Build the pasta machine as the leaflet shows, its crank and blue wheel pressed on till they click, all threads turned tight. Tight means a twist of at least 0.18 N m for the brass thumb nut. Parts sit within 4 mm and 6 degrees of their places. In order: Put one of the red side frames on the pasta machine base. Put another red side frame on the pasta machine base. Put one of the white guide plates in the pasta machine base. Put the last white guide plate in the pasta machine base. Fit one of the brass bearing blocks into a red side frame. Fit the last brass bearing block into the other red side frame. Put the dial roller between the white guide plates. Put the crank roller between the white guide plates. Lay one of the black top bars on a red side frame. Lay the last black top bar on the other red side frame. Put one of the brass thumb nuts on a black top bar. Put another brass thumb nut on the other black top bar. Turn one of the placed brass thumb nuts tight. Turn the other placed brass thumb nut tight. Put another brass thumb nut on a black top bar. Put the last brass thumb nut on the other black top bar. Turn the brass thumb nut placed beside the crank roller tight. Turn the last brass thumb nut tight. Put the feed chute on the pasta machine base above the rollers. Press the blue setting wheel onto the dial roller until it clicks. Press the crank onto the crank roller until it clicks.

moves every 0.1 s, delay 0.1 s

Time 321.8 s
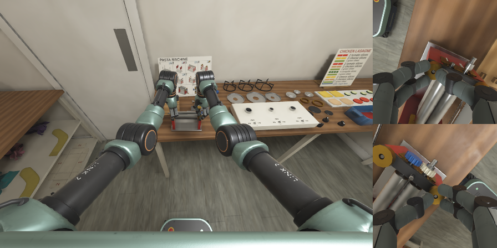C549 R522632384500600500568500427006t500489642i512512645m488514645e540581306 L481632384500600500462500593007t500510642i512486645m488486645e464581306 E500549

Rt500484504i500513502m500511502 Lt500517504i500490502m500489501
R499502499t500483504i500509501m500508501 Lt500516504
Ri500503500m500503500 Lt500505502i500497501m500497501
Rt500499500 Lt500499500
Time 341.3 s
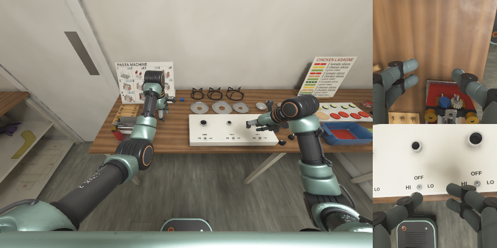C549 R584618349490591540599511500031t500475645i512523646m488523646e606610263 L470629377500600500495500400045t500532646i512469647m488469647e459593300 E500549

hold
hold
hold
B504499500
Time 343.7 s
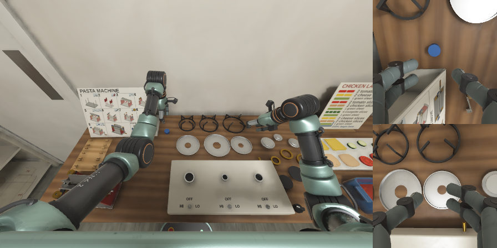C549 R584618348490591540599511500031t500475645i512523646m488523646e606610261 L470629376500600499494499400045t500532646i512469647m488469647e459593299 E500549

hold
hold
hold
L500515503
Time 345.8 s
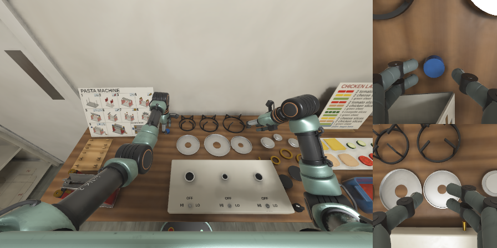C549 R584618349490591540599511500031t500475645i512523646m488523646e606610263 L470658377500600501488501401045t500532646i512469647m488469647e458598298 E500549

L499507499
hold
hold
hold
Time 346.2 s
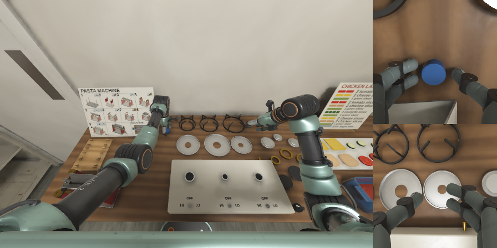C549 R584618349490591540599511500031t500475645i512523646m488523646e606610263 L470661377500600501488501401045t500532646i512469647m488469647e458598298 E500549

hold
Lt500496500i500505500m500504500
Lt500495500i500506500m500505500
Lt500495500m500505500
Lt500495500i500506500m500505500
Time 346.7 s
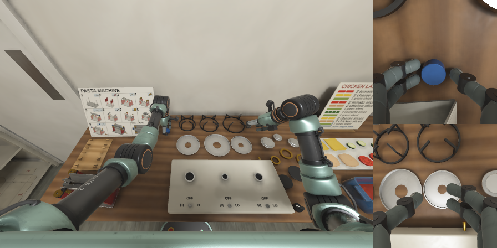C549 R584618349490591540599511500031t500475645i512523646m488523646e606610263 L470661377500600501488501401035t500527646i512475647m488474647e458598298 E500549

Lt500495500i500506500m500505500
Lt500495500i500506500m500505500
Lt500495500i500506500m500505500
Lt500499500i500501500m500505500
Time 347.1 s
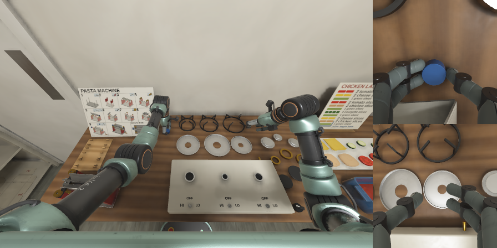C549 R584618349490591540599511500031t500475645i512523646m488523646e606610263 L470661377500600501488501401027t500523646i512480647m488479647e458598298 E500549

Lt500493498i500506498m500505499
Lt500478490i500518493m500516494
Lt500465482i500527488m500525489
Lt500467482
Lt500468483i500526489m500526489
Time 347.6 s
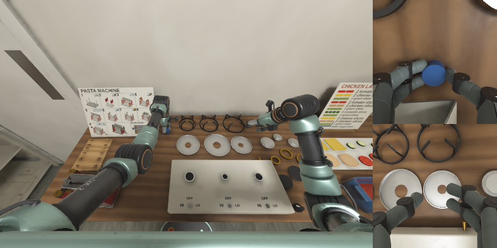C549 R584618349490591540599511500031t500475645i512523646m488523646e606610263 L470661377500600501488501401022t500520645i512482646m488480646e458598298 E500549

Lt500468483i500526488m500527488
Lt500468482i500527487
hold
Lt500466481i500528487m500529487
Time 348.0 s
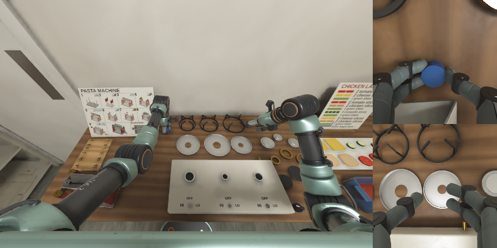C549 R584618349490591540599511500031t500475645i512523646m488523646e606610263 L470661377500600501488501401021t500519644i512482646m488480646e458598298 E500549

R499499499500499499500t500499500i500502500m500502500 L499497499i500529486m500529486
R498499502501493497500 L499488499t500465480m500530486
R496500505502487495500 L499477498
R495501508503482492500 L499467495503497497500
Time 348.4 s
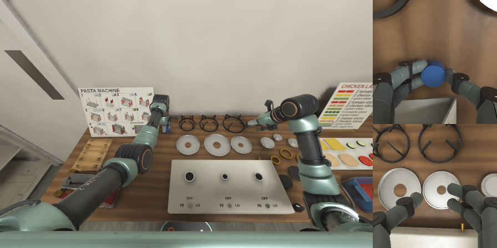C549 R583618350490591541599507509033t500474645i512525646m488525646e605611264 L470656377500600501488501401021t500519644i512482646m488480646e458598298 E500549

R495502508503479490500 L498462492507494494500
R494501508503478491500 L493462488509493492500
R493501507503479491500 L487467481510493492500
R494501507503481491500 L482472477511492492500
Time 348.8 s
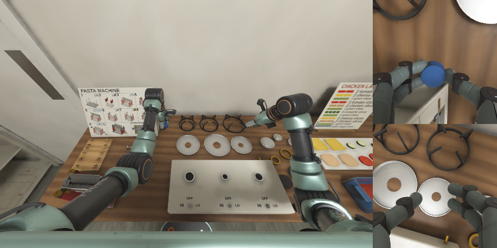C549 R581619354489590541592493539034t500474645i512525646m488525646e599613267 L468641373509599513498514401021t500519644i512482646m488480646e457608289 E500549

R493501507502481491500 L479474474512493492500
R492502509503477490500 L474471468513495493500
R490502509503474489500 L470471464513497495500
R489502510504471488500 L466468460514501497500
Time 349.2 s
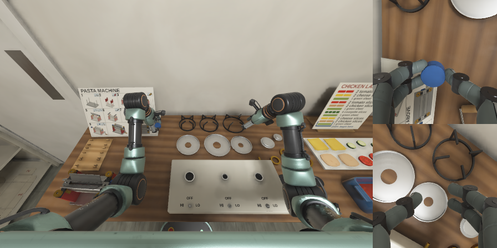C549 R578621358489591541573480565034t500474645i512525646m488525646e593615271 L458630361517593533508532405021t500519644i512482646m488480646e449619275 E500549

R488502509503471488500 L466468461514505500500
R488502509503472488500 L464470464512511505500
R488501509503474489500 L463474471509515508500
R488502509503473488500 L456479484505516510500
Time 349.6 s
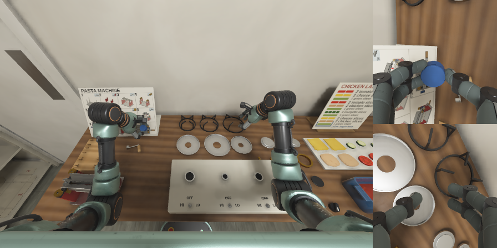C549 R573622363487591540532466588034t500474645i512525646m488525646e586615275 L442617346517587547490549413021t500519644i512482646m488480646e424623264 E500549

R486502508504471488500 L449486498501514511500
R485501508504470488500 L450493507498510510500
R485501508503470488500 L458499509497505507500
R485501508503469488500 L471505508497502505500
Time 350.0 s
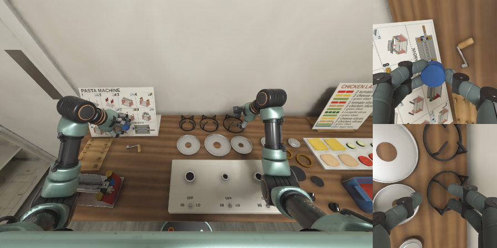C549 R568623367486591539492460591034t500474645i512525646m488525646e578615279 L424615348512590543474544414021t500519644i512482646m488480646e399611263 E500549

R484500507503469488500 L483509504498501503500
R483500506504469488500 L493508501t500466481m500531485
R483499506504470489500 L497503499
R482500506503469489500
